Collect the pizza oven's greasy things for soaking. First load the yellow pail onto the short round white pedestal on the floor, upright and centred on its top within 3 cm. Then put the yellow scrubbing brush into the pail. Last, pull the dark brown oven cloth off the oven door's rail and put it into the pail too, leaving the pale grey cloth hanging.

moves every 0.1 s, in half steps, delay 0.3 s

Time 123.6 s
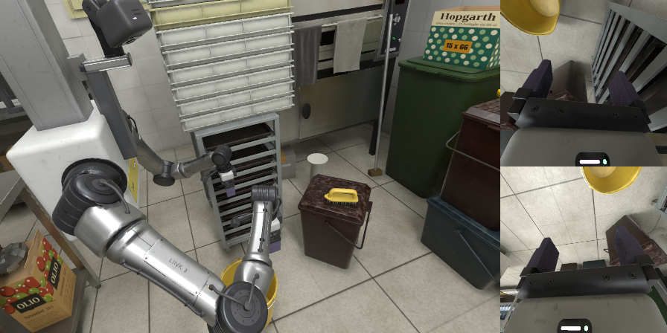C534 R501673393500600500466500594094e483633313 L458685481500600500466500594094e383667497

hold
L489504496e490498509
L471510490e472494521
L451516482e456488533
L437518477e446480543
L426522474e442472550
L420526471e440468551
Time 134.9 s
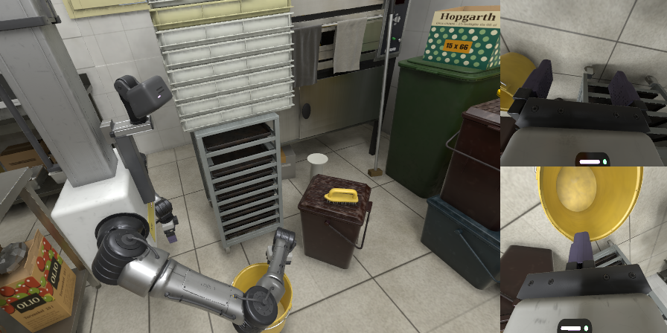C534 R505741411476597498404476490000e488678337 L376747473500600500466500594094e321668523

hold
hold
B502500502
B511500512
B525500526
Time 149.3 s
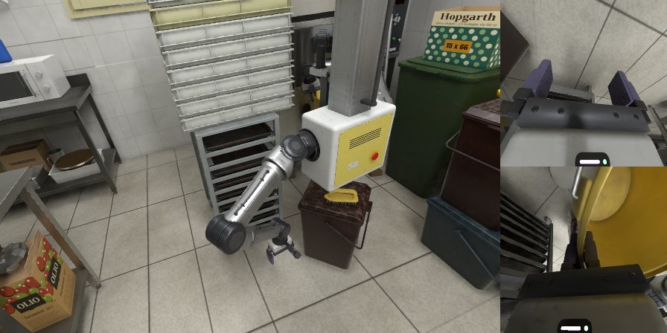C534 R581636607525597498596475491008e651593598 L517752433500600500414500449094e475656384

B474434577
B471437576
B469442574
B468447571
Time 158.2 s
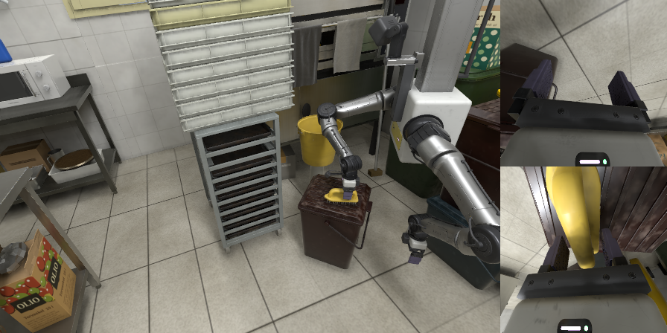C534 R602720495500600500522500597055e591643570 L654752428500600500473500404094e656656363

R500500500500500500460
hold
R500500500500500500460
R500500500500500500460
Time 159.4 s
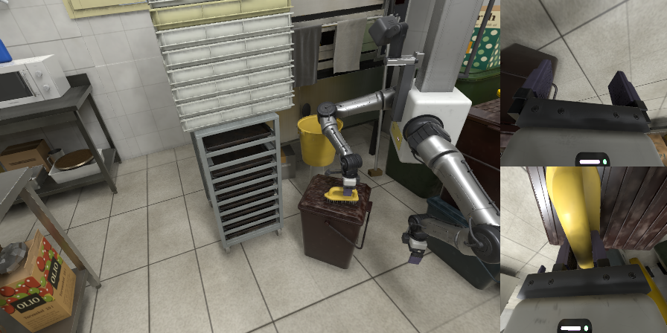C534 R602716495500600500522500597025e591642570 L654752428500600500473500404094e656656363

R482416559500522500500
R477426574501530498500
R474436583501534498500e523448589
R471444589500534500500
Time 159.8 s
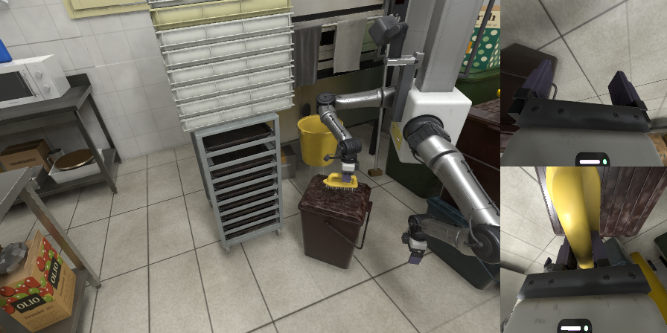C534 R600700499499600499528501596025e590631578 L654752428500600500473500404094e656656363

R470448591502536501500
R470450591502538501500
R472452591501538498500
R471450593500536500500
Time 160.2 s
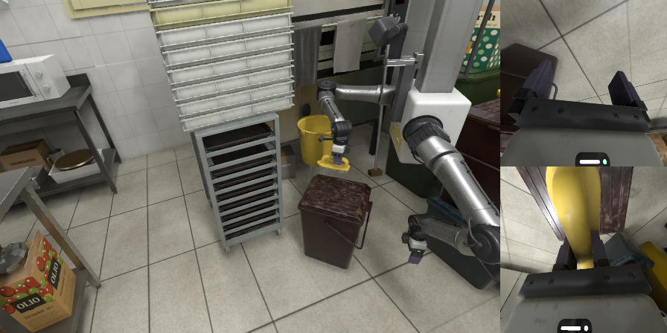C534 R594684519500600499554501584025e595620597 L654752428500600500473500404094e656656363

R471452593500536500500
R474454588500536500500e554470565
R476456584502538501500e553470558
R479458582502538501500e552476551
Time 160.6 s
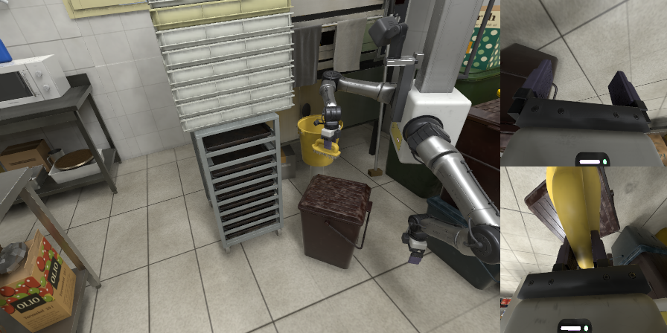C534 R588673540499600500575501566025e605613616 L654752428500600500473500404094e656656363

R481462578501538498500e551482545
R486462574501536498500
R487466572500536500500
R489470567500538500500
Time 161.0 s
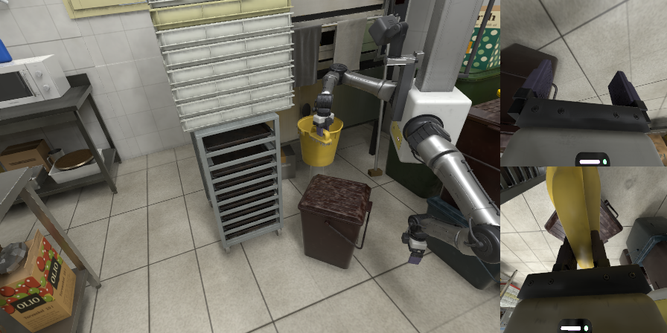C534 R583663558500600500591500542025e617608630 L654752428500600500473500404094e656656363

R493472564502538501500
R495476561502536501500
R499480556500536500500
R503482554500538500500
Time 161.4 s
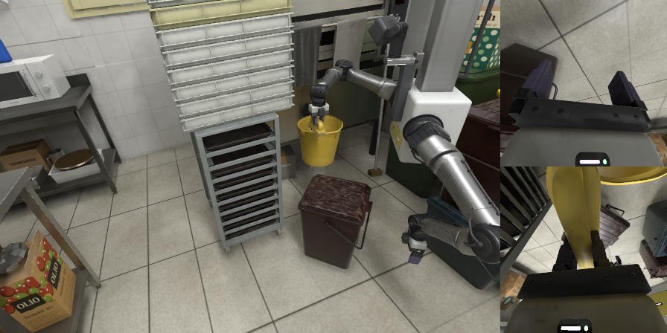C534 R580657572500600499598500518025e628605638 L654752428500600500473500404094e656656363

R505484550500538500500e537492520
R507488547500536500500e534492516
R510490541500536500500
R513494539501538498500
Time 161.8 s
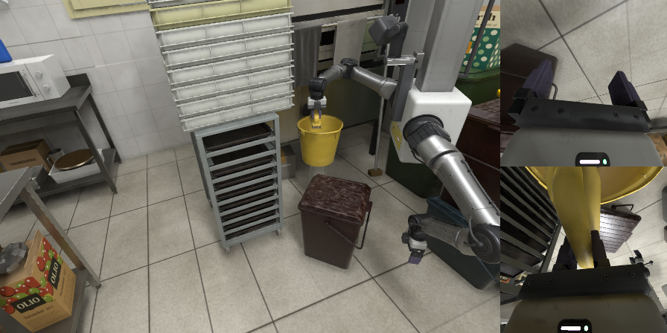C534 R580652586500600500599500486025e637605644 L654752428500600500473500404094e656656363

R515494535501538498500
R518496534502536501500
R519498533502536501500
R519498533500536500500
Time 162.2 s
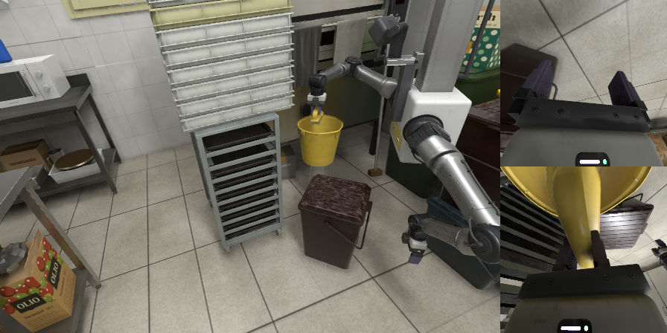C534 R582650595500600500591500458025e644604648 L654752428500600500473500404094e656656363

R519498533500538500500
R519500533500538500500e533500511
R516500534501536498500e533498511
R512504541500534500500
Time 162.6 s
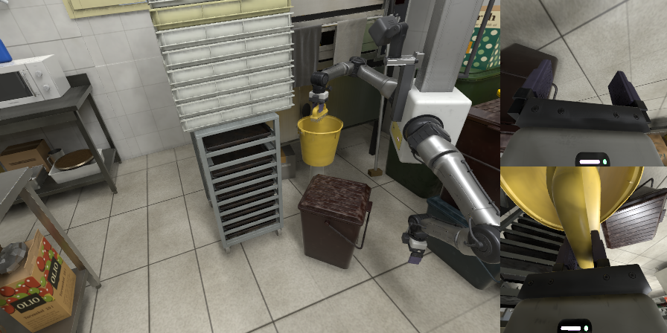C534 R586650601500600500578500438025e651605651 L654752428500600500473500404094e656656363

R509512548500530500500
R500522547500520500500
R493524544500510500500
R493516526
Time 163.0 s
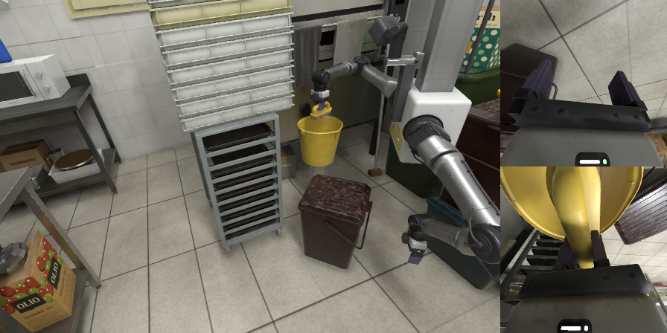C534 R590651611500600500556500417025e658606653 L654752428500600500473500404094e656656363

R497504510
hold
hold
hold
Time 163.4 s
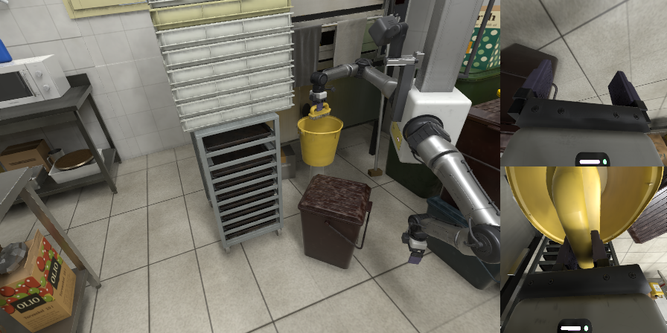C534 R589655618500600500550500413025e662610655 L654752428500600500473500404094e656656363

hold
R498522499
R498548499
R501568498
R503582499e495522502
R502592501e491522500
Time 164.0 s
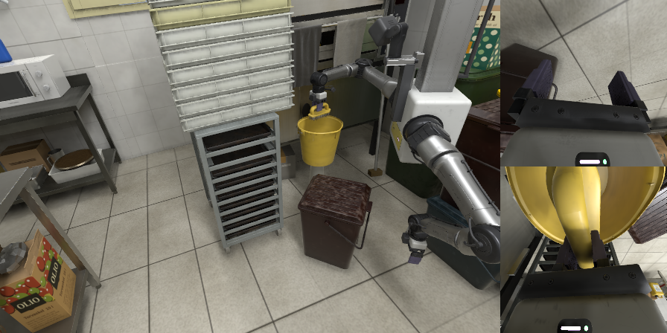C534 R589656618500600500550500413025e662610655 L654752428500600500473500404094e656656363

R500598500
R500602500
R500602500
R500600500
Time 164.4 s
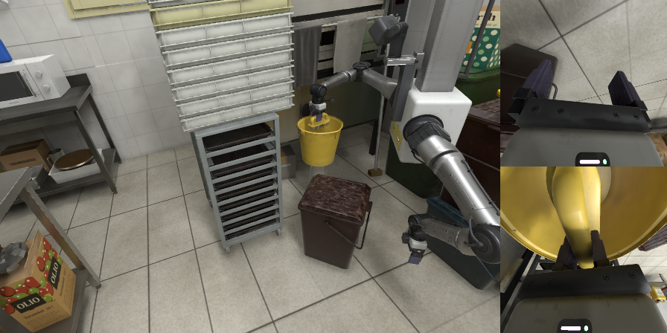C534 R589674618500600500550500413025e661615655 L654752428500600500473500404094e656656363

R502600501501500498500e472530492
R502598501
R499594502
R500582500
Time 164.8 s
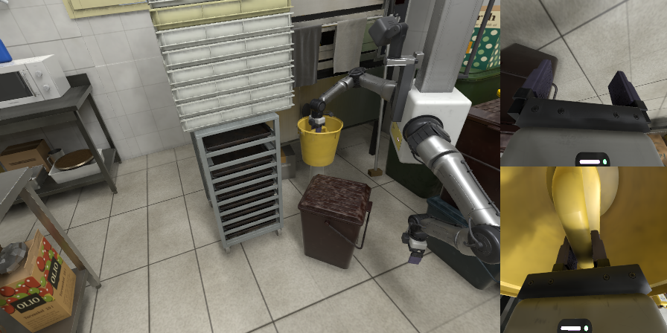C534 R589697618500600500550500413025e657624655 L654752428500600500473500404094e656656363

R501568498
R500552500
R499542502
R500534500
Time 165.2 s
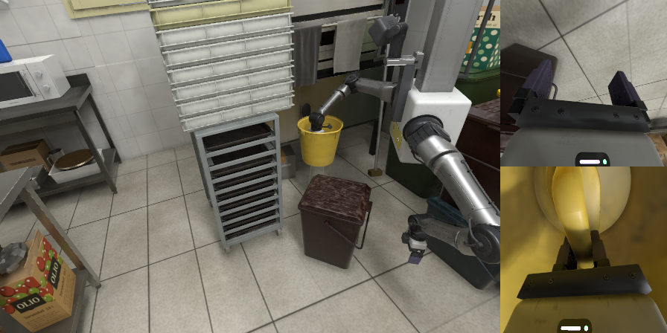C534 R589716618501600500550500413025e651632653 L654752428500600500473500404094e656656363

R500528500500500500520
R500516500
hold
hold
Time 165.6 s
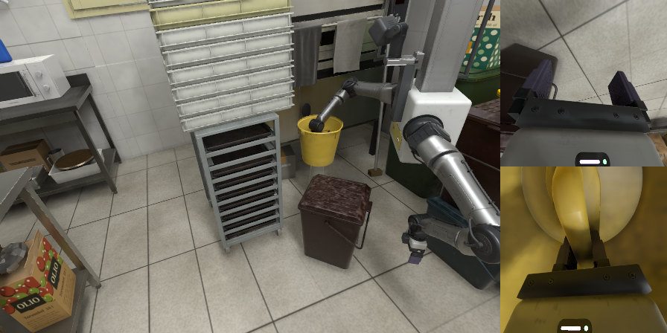C534 R589728618501600500550500413025e648637651 L654752428500600500473500404094e656656363

hold
hold
hold
hold
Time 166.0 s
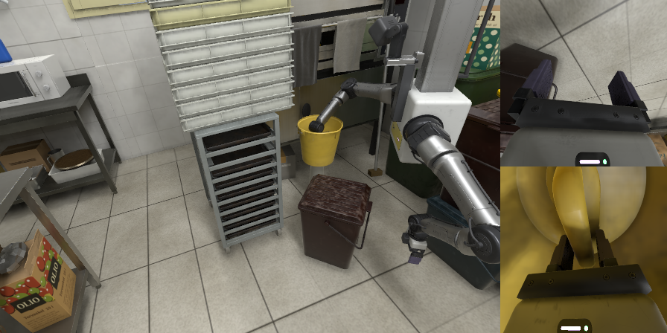C534 R589730618501600500550500413043e648638651 L654752428500600500473500404094e656656363

R502476501e503480504
R502448501
R499424502
R501412503
R500400500
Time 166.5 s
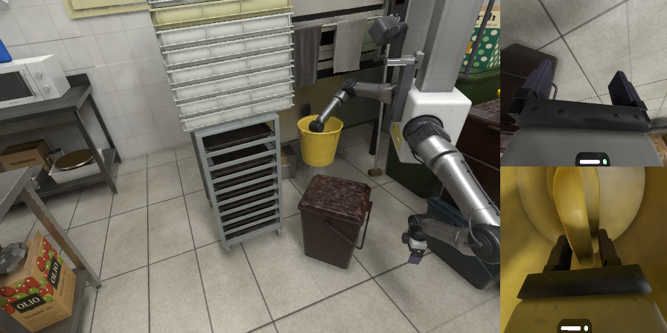C534 R589728618501600500550500413045e648636651 L654752428500600500473500404094e656656363

R500394500
R500394500e526456507 Le499500502
R500394500e524456506
R500392500500502500500e520460504
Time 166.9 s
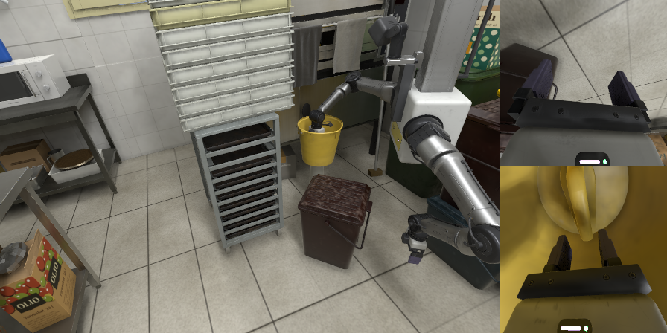C534 R589712618500600500550500413045e654628654 L654752428500600500473500404094e656656363

R500392500499504502525e521464502
R500392500498508504500
R499396502497512505500
R498394504495520509500
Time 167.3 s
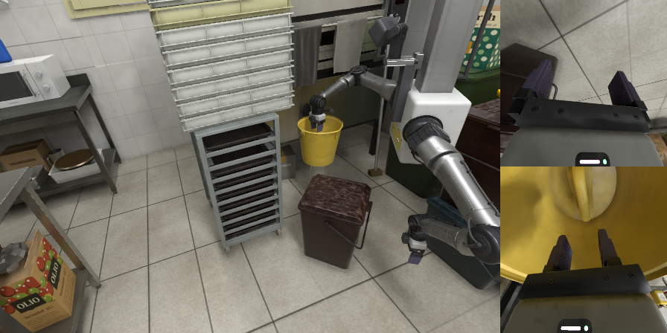C534 R589685618500600500549500413045e659619655 L654752428500600500473500404094e656656363

R497398505493526512500
R497406505494530515500e524474502
R497412505494532515500e521474500
R496414507496534516500e519476499
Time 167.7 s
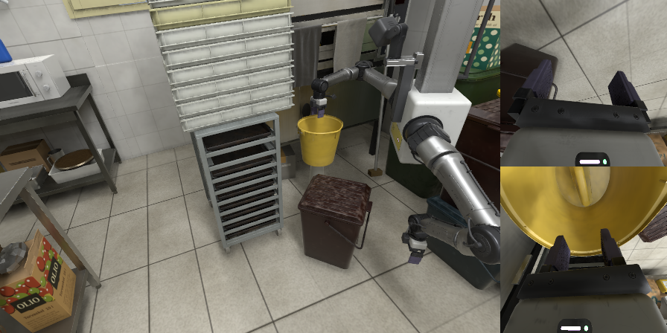C534 R589662619495600498540500409057e665613656 L654752428500600500473500404094e655656363

R496416507498534517500
R496414507498532517500
R496414507499532515500
R498414508500532516500
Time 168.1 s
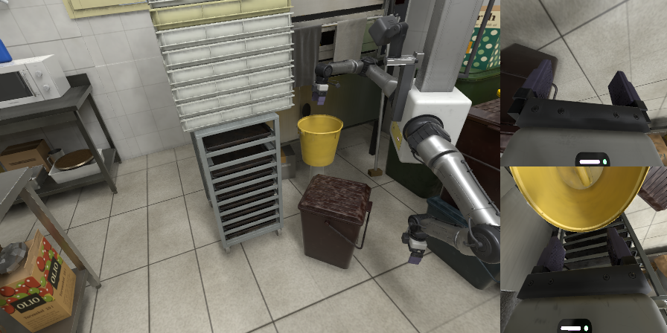C534 R589642620483598497517500402070e670608656 L654752428500600500473500404094e656656363

R497414510502532517500
R497414510502532517500e500466491
R498414508502534517500e499460488
R499414511505534516500
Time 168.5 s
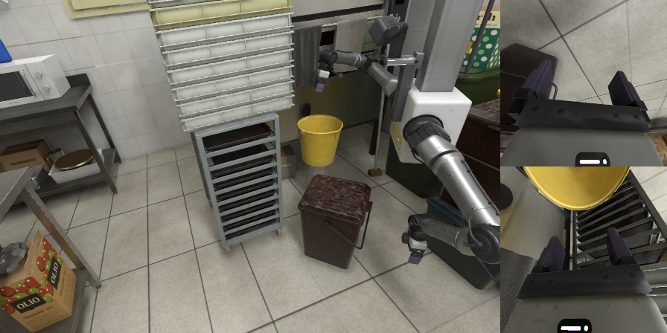C534 R588622622470595502492500400070e672603655 L654752428500600500473500404094e656656363

R499414511508532515500
R499412511508532515500
R500412509508532515500
R499414511509532516500e489454478
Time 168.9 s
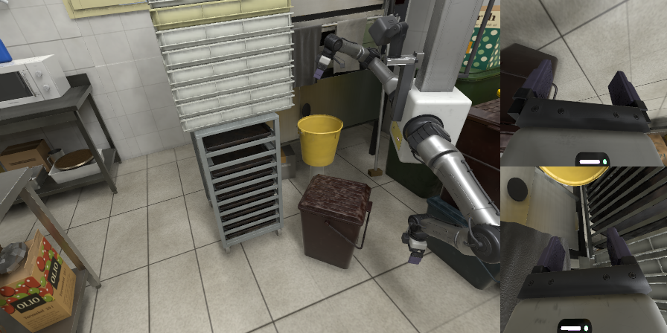C534 R588603624460591513468500405070e671595653 L654752428500600500473500404094e656656363

R501414512510532515500e491450475
R502412510510534515500e487450473
R502412510511534513500e491442466
R501412512512532511500e497436460
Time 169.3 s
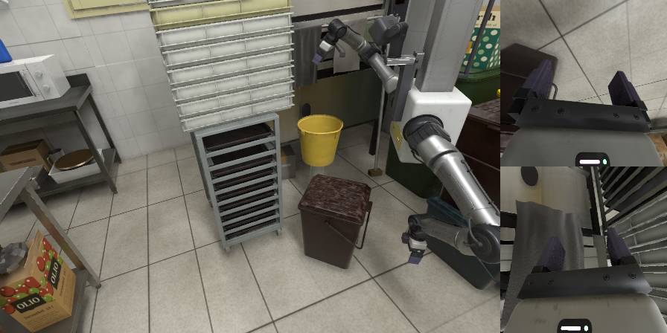C534 R588584626455584529445500416070e669586649 L654752428500600500473500404094e656656363

R502412513514532512500e495440459
R503414511514532512500e489446458
R504414514515534510500e483448455
R500414521518532509500e481452454
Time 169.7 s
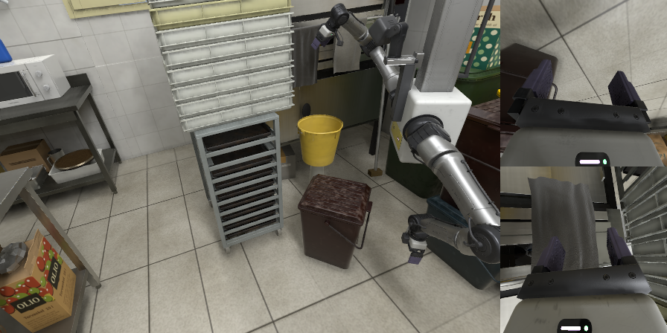C534 R588565629457577547426500432070e667574642 L654752428500600500473500404094e656656363

R497420532518530509500e481458456
R488434552520524509500
R480452567520518509500
R479476566517510507500
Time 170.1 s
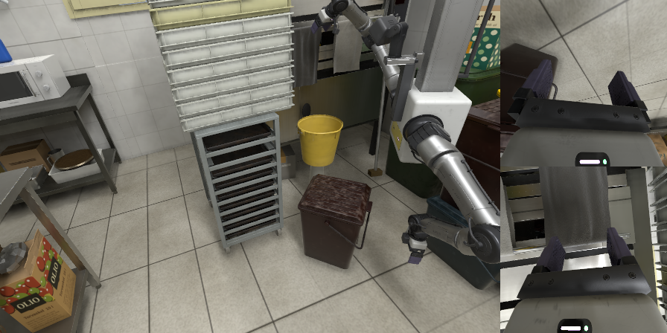C534 R588546632465568565412500453070e664562632 L654752428500600500473500404094e656656363

R481494553512504504500
R488500532506500501500
R496500512
hold
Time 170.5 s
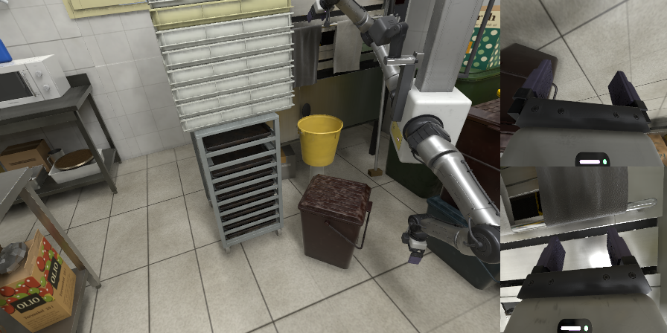C534 R586535643471558577406499465070e660559627 L654752428500600500473500404094e656656363

hold
hold
hold
R492514519
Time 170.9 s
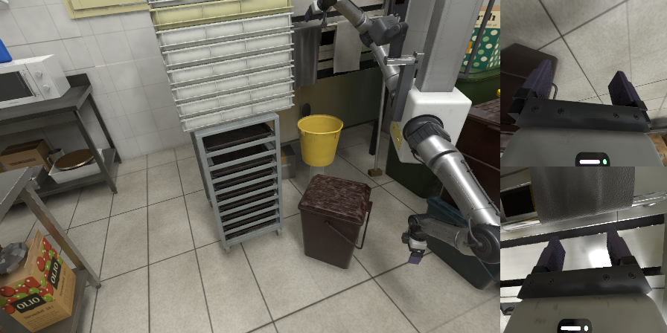C534 R584535649471554579406500466070e659560628 L654752428500600500473500404094e656656363

R486528540
R481538553e500520521
R480538555
R482534547502500501500
R487528538
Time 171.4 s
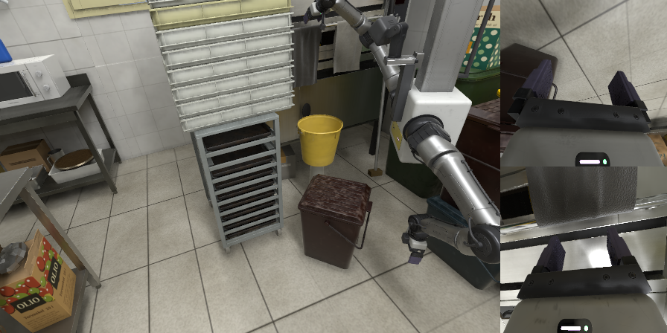C534 R582538653471554579406500466070e659562630 L654752428500600500473500404094e656656363

R489520528
R492514523
R492512519
R494510515500500500491
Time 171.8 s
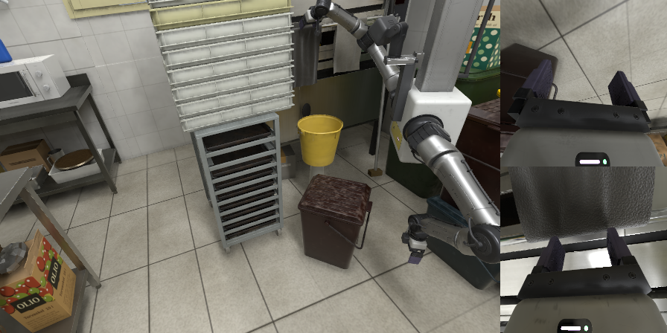C534 R578545663471554579406500466070e658566634 L654752428500600500473500404094e656656363

R497506510
R498502504498500499490
hold
R498504504498500499490
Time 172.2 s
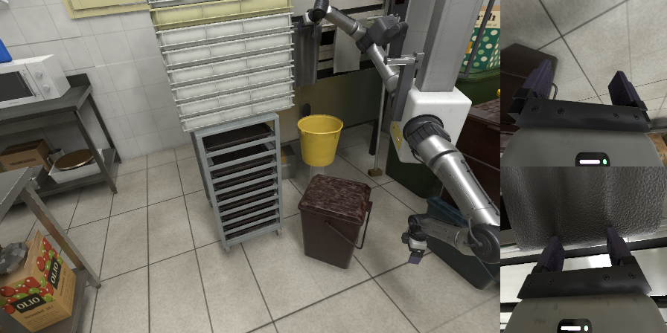C534 R576548667471554579406500466070e658568635 L654752428500600500473500404094e656656363

R500504504498500499490
R500504504498500499490
R500504504498500499490
R498504504498500499490
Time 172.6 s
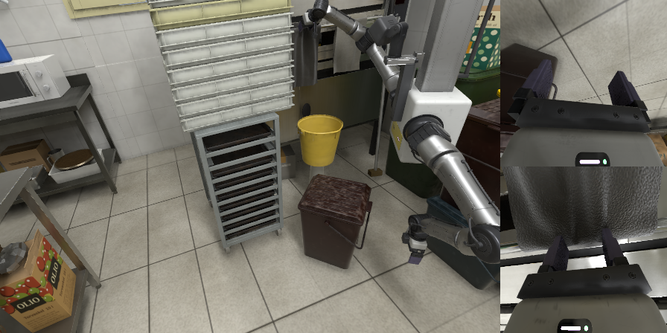C534 R576548667471555579406500466052e657568635 L654752428500600500473500404094e656656363

R498504504496500498490
R500504504496500498490
R500504504498500499490
R499504506498500499490
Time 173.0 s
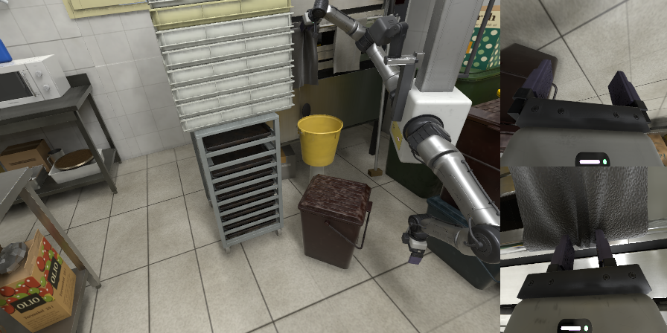C534 R576548667472556578406500466033e657568635 L654752428500600500473500404094e656656363

R497504505498500499490
R497504505498500499493
R497504505498500499494
hold
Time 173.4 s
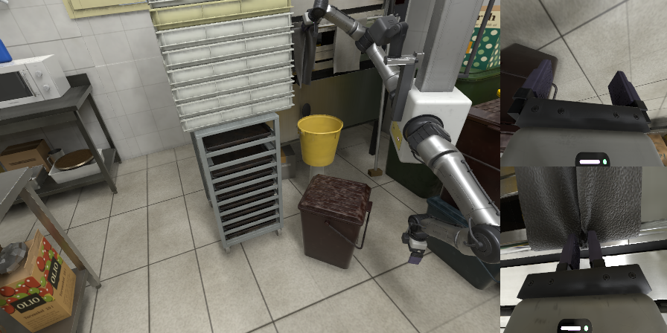C534 R577548667472557577406500466014e657568634 L654752428500600500473500404094e656656363

R499506506498500499500
hold
hold
hold
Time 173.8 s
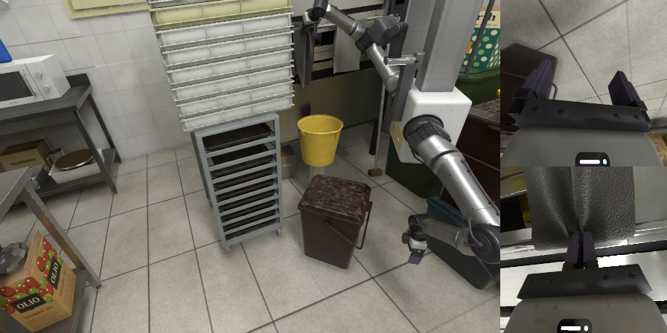C534 R576548667472558577406500466005e656568634 L654752428500600500473500404094e656656363

R506492489
R512480468
R517466446
R522460433e512470477
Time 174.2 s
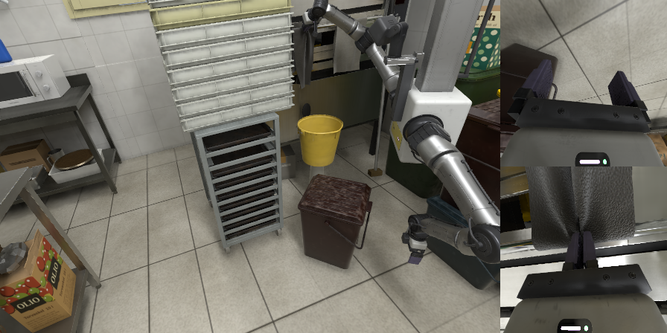C534 R576548667472558576406500466005e656568634 L654752428500600500473500404094e656656363

R524466420502496501500e518470480
R526476412504494502500e520480488
R525492407505492503500e522488496
R523508406507490504500e522494501
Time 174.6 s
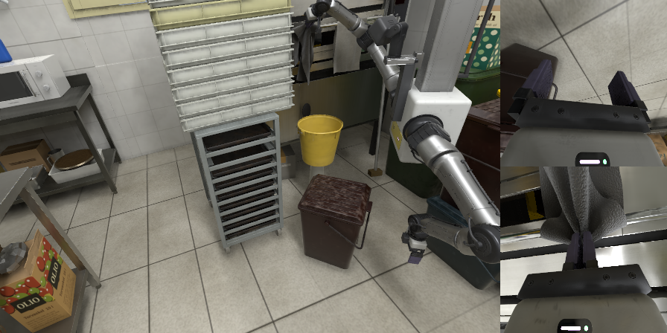C534 R579543659472558576406500466004e658563631 L654752428500600500473500404094e656656363

R521524409511488506500e521502507
R517536412511486506500e518506509
R516540415511484506500e513504509
R514540419511486506500e507502504
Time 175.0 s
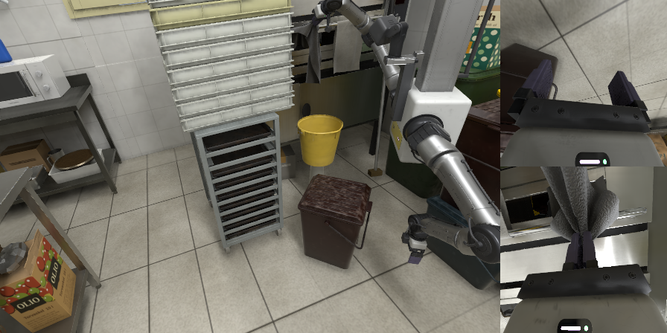C534 R586539637466554577408500460004e663560630 L654752428500600500473500404094e656656363

R512538427509488505500e502500501
R510534439505488503500e500498500
R508524455504490502500
R505516469504494502500
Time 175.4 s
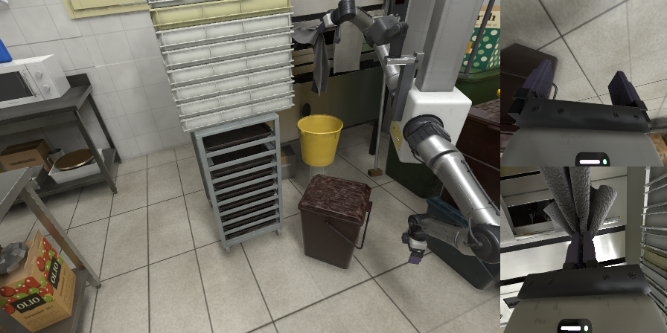C534 R589547618456545577413500450004e666561631 L654752428500600500473500404094e656656363

R502510483
hold
hold
hold
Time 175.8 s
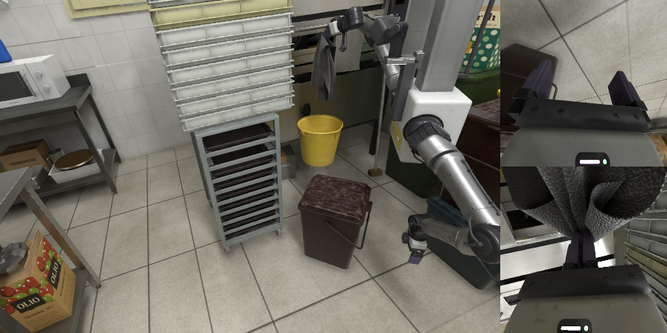C534 R591553608449541576417500444004e666561631 L654752428500600500473500404094e656656363

hold
hold
R502522510496492498500
R502548522493484496500
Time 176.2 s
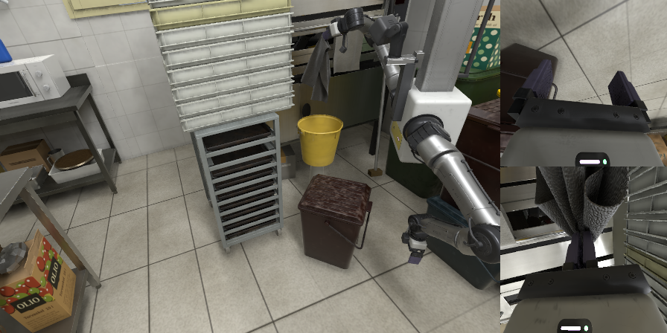C534 R591553607449541576417500444004e665561631 L654752428500600500473500404094e656656363

R505566532492478494500
R506576535493474492500e536564555
R505574534492478494500e535562548
R501568532492484494500e527558539
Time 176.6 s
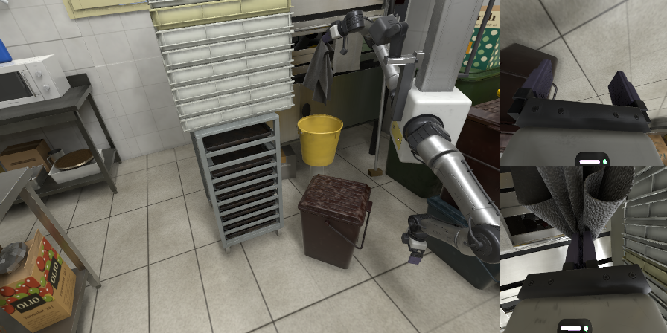C534 R592559609445544572420499440004e667565635 L654752428500600500473500404094e656656363

R496564529496490495500e518550530
R493562526497496496500e513542523
R493566517497500496500e507534517
R497570510496500495500e503532515
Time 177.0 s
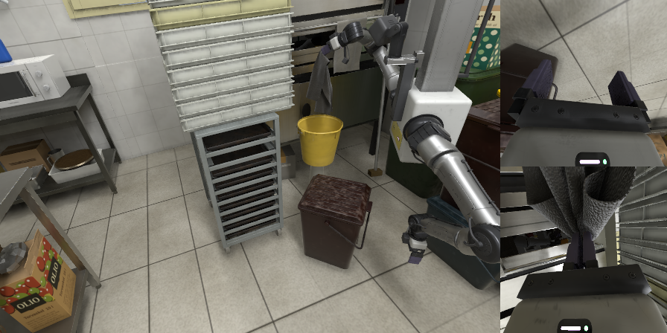C534 R593574617437550560431500428004e674578646 L654752428500600500473500404094e656656363

R499572506494500494500e503530515
R500572504494500494500e502530513
R499574502494500494500e501528512
R499574502493500492500e499528511
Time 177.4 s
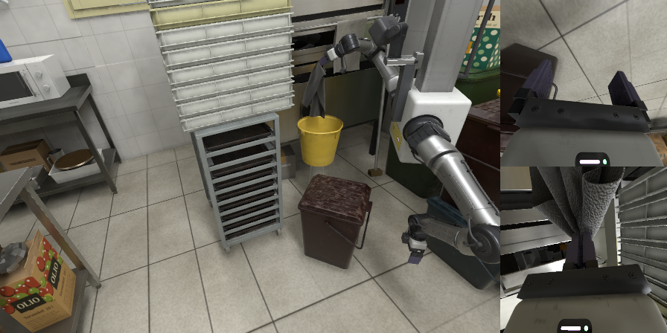C534 R591587620438553558432500427004e675586650 L654752428500600500473500404094e656656363

R499576502491500491500e499528511
R499582502490500490500e500528509
R501592503485500485500e500528509
R501604503484500480500
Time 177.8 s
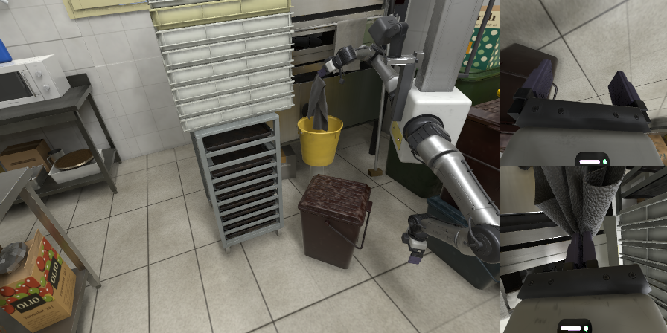C534 R591605621441559555432500427004e676593653 L654752428500600500473500404094e656656363

R501610503480498478500
R501612503478498477500
R501612503480500478500
R501610503480500478500e491526504
